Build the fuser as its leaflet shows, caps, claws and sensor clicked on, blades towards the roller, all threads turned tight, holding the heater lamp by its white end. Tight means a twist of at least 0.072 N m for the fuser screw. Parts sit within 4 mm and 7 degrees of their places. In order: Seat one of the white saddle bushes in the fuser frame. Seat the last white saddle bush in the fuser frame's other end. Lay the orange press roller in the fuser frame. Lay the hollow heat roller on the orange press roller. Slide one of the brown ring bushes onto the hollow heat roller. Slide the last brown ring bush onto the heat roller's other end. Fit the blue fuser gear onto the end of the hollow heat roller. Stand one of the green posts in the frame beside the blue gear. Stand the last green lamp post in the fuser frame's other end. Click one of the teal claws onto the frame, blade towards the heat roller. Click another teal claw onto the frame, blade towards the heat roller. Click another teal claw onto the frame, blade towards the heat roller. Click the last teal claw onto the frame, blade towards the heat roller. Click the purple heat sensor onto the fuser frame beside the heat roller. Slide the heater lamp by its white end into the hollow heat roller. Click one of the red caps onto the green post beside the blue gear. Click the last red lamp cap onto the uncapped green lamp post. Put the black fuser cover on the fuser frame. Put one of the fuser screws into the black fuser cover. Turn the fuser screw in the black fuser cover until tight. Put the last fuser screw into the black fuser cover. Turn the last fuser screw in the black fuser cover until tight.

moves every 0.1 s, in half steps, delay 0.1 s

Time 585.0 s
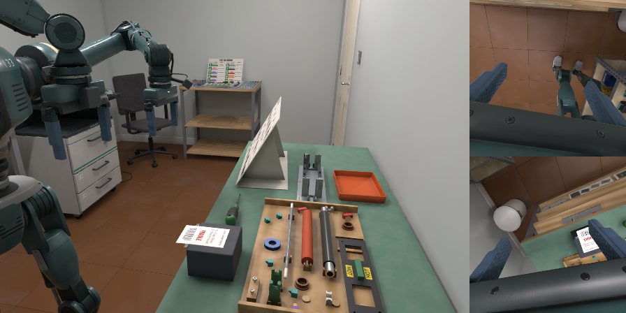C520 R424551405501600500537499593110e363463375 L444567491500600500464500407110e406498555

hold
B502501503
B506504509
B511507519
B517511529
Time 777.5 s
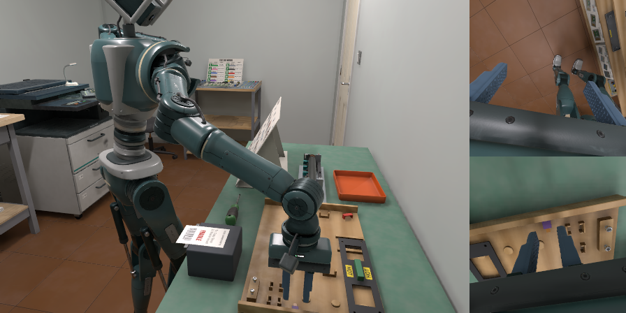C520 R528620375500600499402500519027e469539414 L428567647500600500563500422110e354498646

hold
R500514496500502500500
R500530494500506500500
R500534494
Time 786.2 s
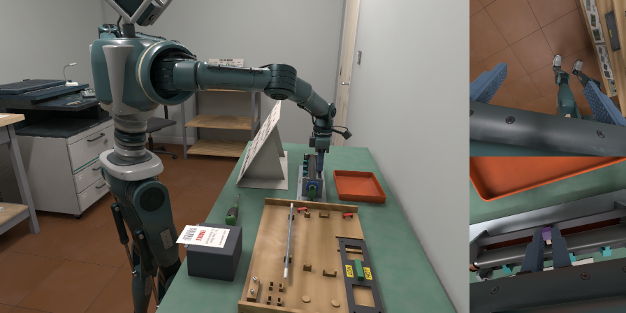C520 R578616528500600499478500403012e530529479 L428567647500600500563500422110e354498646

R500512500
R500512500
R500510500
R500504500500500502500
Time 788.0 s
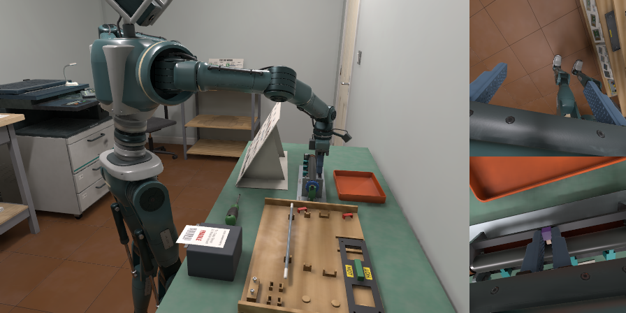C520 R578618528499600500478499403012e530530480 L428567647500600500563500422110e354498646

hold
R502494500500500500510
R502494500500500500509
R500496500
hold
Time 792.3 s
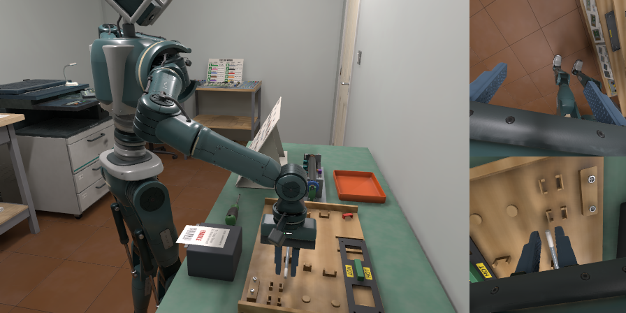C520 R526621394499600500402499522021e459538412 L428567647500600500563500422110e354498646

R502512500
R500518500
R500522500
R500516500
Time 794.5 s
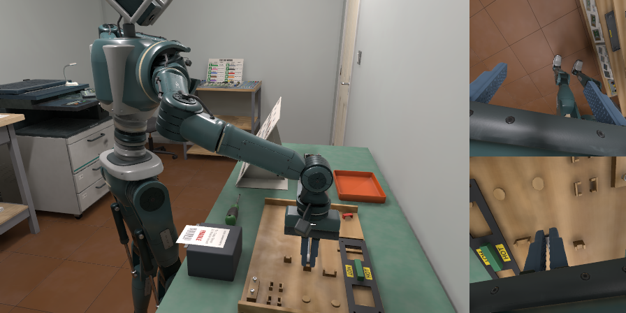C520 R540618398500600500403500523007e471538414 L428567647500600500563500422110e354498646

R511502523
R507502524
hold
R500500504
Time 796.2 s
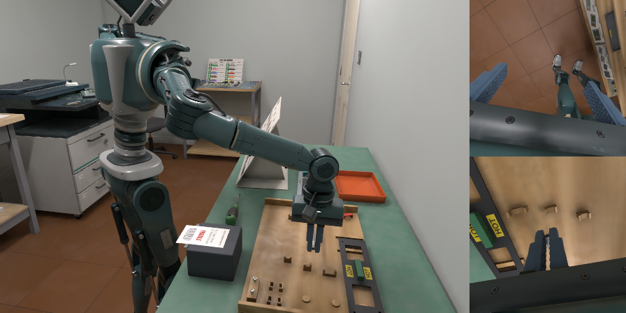C520 R545618411499600499403500523007e475537415 L428567647500600500563500422110e354498646

hold
hold
R506500528
R511500557
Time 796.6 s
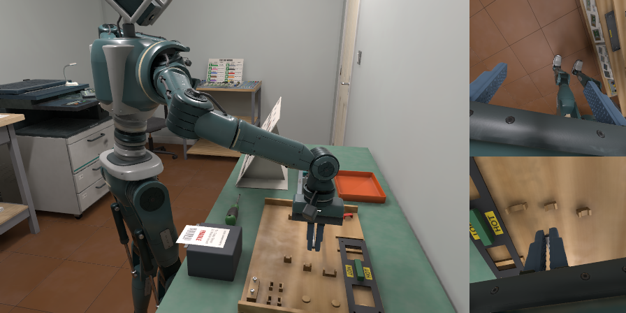C520 R545618412499600499403499523007e476537415 L428567647500600500563500422110e354498646

R517500581
R519500587e529498510
R521500591
R521498591
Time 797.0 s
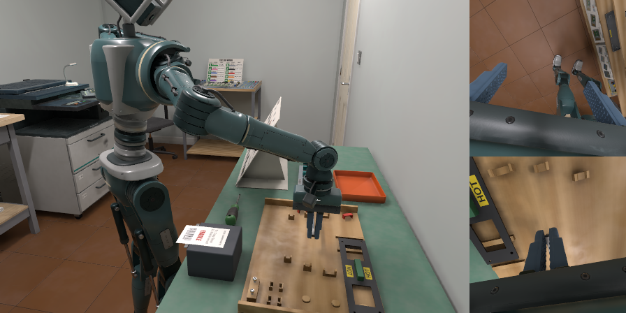C520 R549618426499600499403500523007e480536416 L428567647500600500563500422110e354498646

R519498591e555466521
R517500591e562458527
R517502593e562468533
R519500593e558480535
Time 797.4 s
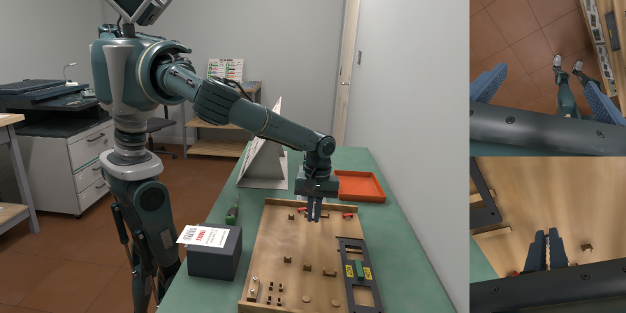C520 R553618445500600499403500523007e491530421 L428567647500600500563500422110e354498646

R521500593
R519500593
R519498591
R519498585
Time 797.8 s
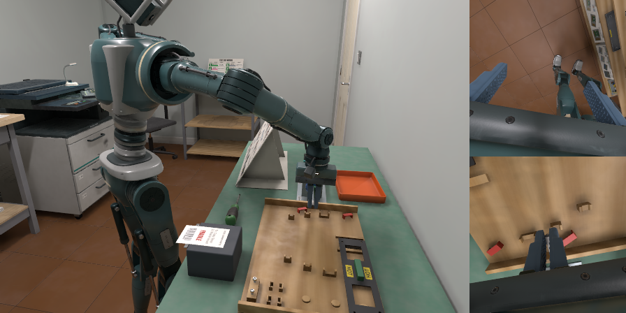C520 R558619465500600499403500523007e503527429 L428567647500600500563500422110e354498646

R516500567
R511500547
R505500526
hold
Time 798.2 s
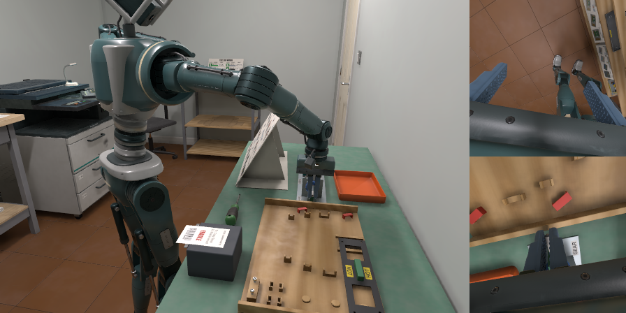C520 R561618480500600499403500522007e512526437 L428567647500600500563500422110e354498646

hold
hold
hold
R500500506
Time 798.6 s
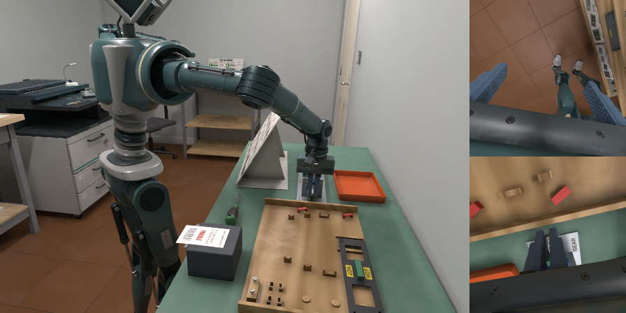C520 R561619481500600499403500522007e512526438 L428567647500600500563500422110e354498646

R503500512
R503500516
R503500516
R503500516
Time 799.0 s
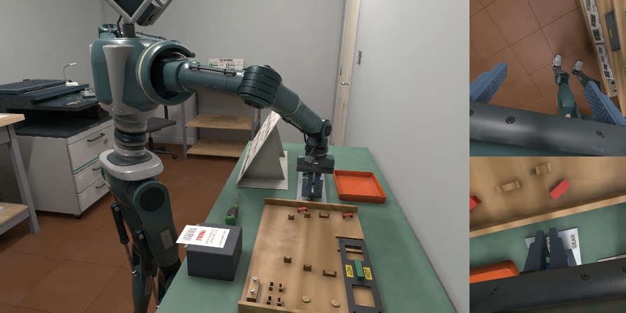C520 R561619483500600499403500523007e513526439 L428567647500600500563500422110e354498646

R503500518
R503500518
R503500516
R503500510
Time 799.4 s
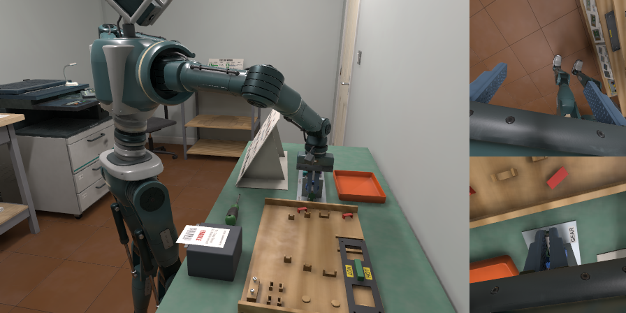C520 R562619487500600499403500523007e515526442 L428567647500600500563500422110e354498646

hold
hold
hold
R500500498500500500510
hold
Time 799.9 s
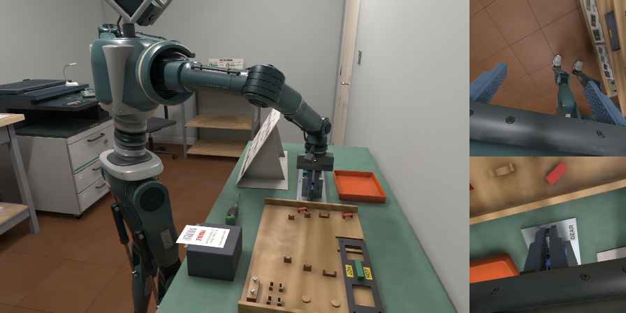C520 R562618488500600499403500522007e516526443 L428567647500600500563500422110e354498646

hold
hold
hold
hold
R500476498
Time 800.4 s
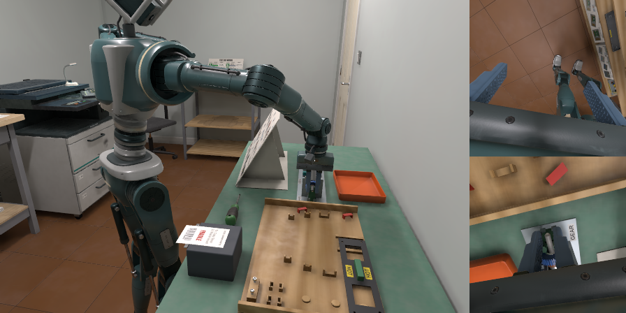C520 R562618488500600499403500522017e516526442 L428567647500600500563500422110e354498646

R498456494500498500525
R493464486500492500500
R489486481500484500500
R485502475500478500500
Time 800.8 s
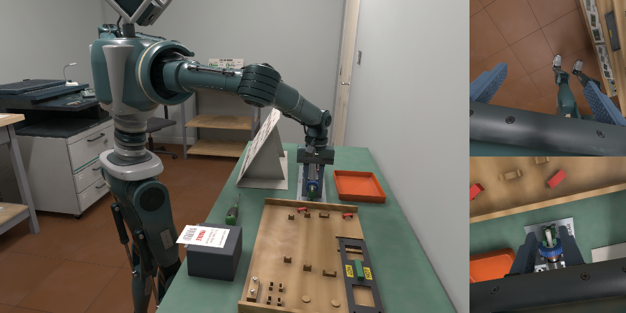C520 R561612486500600499402500519036e513525439 L428567647500600500563500422110e354498646

R482506473500476500500
R478510471500474500500
R478516469500472500500
R476524461500466500500
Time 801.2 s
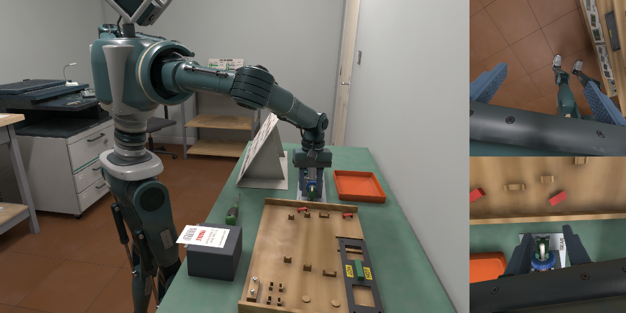C520 R557614480500600499400500501042e509526434 L428567647500600500563500422110e354498646

R474526459500464502500
R478524465500468502500
R483518475500476500500
R491514486
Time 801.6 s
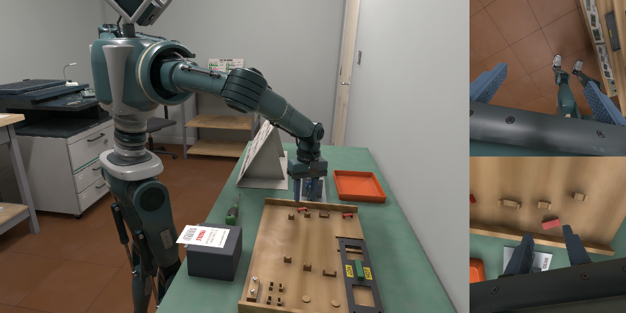C520 R553619472499600499403499477042e504527430 L428567647500600500563500422110e354498646

R496514494500496500500
hold
hold
hold
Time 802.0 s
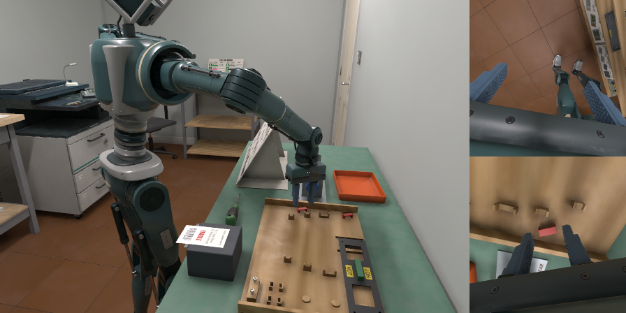C520 R552621471500600499404499473042e504527429 L428567647500600500563500422110e354498646

R502514500
R504528498500500498500
R502534498
R500528500
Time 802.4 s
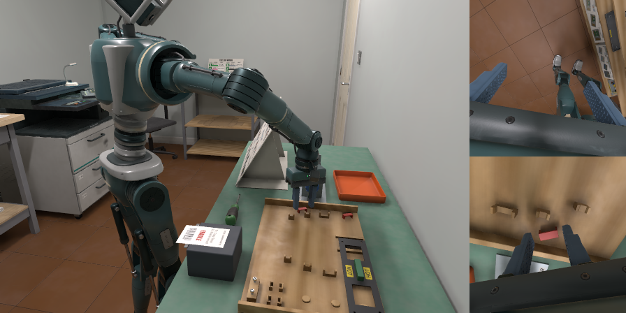C520 R552625471500600499404500473042e505527431 L428567647500600500563500422110e354498646

R500518500
R500506500
hold
R500498502500500500460
R500500500500500500460
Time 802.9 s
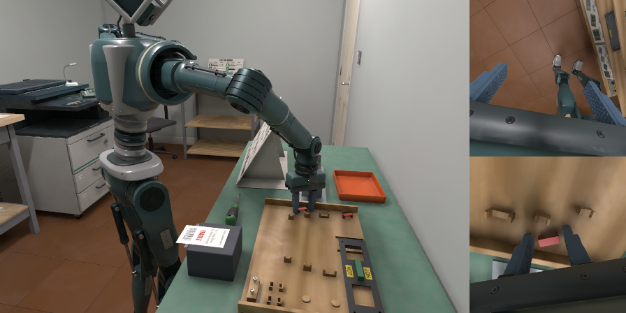C520 R552628471500600499404500474042e507527432 L428567647500600500563500422110e354498646

R500500500500500500460
hold
hold
R500500500500500500463
hold
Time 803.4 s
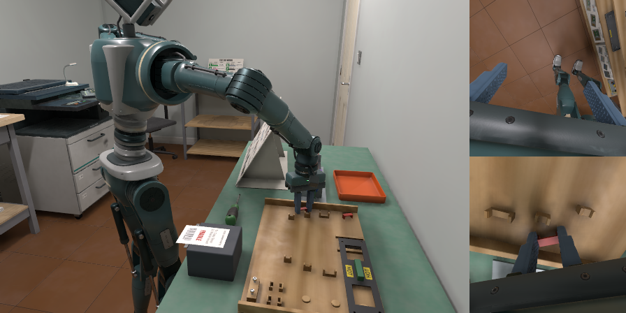C520 R552628471500600499404500474028e507527432 L428567647500600500563500422110e354498646

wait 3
R500490500
R500478500
R500460502500502500500
R502450506500504500500
